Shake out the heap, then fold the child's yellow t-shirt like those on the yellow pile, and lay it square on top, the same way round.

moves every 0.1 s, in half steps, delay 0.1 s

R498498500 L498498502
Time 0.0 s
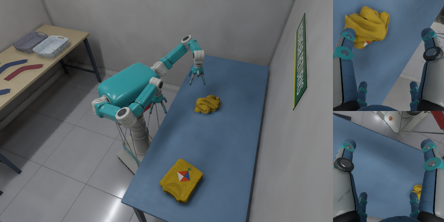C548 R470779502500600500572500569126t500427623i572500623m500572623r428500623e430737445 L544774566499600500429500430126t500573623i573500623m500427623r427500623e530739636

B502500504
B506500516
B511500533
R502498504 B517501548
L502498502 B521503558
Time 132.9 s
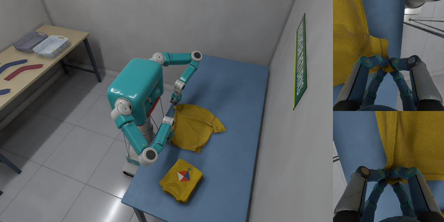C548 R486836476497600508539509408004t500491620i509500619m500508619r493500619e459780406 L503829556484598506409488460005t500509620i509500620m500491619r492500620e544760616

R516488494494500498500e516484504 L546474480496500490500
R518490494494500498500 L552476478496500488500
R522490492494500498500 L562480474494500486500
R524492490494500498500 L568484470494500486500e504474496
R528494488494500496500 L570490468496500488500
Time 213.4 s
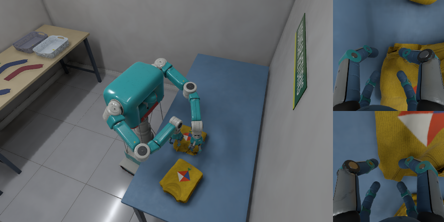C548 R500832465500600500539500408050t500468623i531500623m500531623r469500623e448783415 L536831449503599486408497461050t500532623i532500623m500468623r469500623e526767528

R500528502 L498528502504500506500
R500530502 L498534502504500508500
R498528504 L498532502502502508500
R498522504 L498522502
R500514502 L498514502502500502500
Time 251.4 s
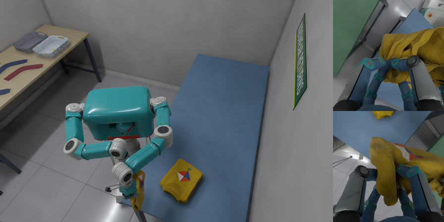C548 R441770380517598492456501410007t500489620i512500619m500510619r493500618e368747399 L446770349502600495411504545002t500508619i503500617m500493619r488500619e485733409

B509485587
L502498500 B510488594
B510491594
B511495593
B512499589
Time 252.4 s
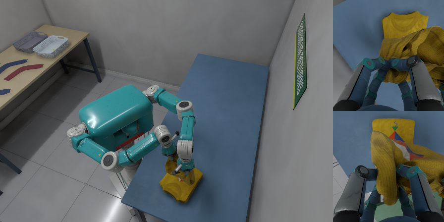C548 R494770404518598503513501401007t500489620i512500619m500509619r494500618e423747380 L515770381504600497401504488002t500508619i503500617m500493619r488500619e514733453

Lr534500472 B509516534
L500498500 B507518519
B504520509
L494494500 B501521503
B499522498
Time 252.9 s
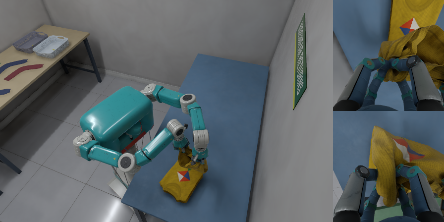C548 R507771413517598506529501404007t500489620i512500619m500509619r494500618e440747378 L532771393505600498404504472002t500508619i503500617m500493619r488500619e519733465

R496496502
hold
hold
hold
hold
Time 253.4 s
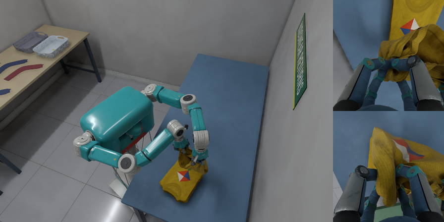C548 R507771412517598506528501404007t500489620i512500619m500509619r494500618e440747378 L531771392505600498404504473002t500508619i503500617m500493619r488500619e519733464

L500498500
hold
hold
hold
B500500500
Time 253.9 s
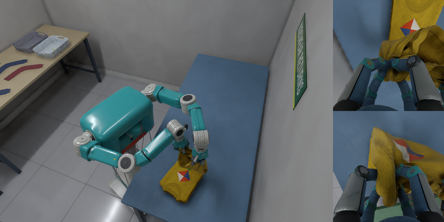C548 R507771412517598506528501404007t500489620i512500619m500509619r494500618e440747378 L531770392505600498404504473002t500508619i503500617m500493619r488500619e519733464

hold
hold
L498496506
R496494508
hold
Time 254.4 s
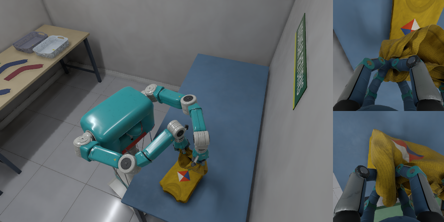C548 R507770412517598506528501404007t500489620i512500619m500509619r494500618e440747377 L531770392505600498404504473002t500508619i503500617m500493619r488500619e519733464

hold
hold
L494494504
R494496500 L494494500
hold
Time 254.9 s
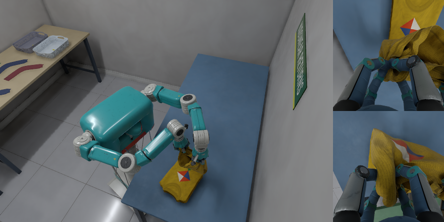C548 R507771413517598506528501404007t500489620i512500619m500509619r494500618e440747378 L531770393505600498404504473002t500508619i503500617m500493619r488500619e519733464

hold
hold
R498496504 L498496504
hold
hold
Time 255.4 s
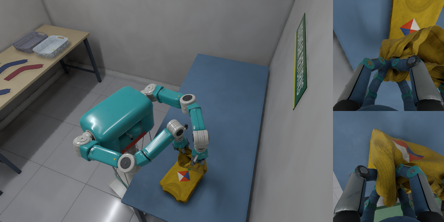C548 R507771412517598506528501404007t500489620i512500619m500509619r494500618e440747377 L531770392505600498404504473002t500508619i503500617m500493619r488500619e519733464

hold
hold
hold
hold
hold
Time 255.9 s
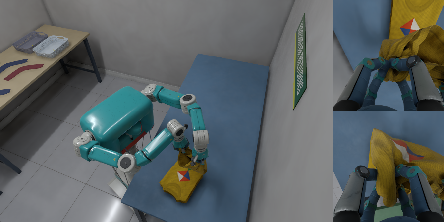C548 R507771412517598506528501404006t500489620i512500619m500509619r494500618e440747378 L531770392505600498404504473002t500508619i503500617m500493619r488500619e519733464

hold
hold
hold
hold
hold
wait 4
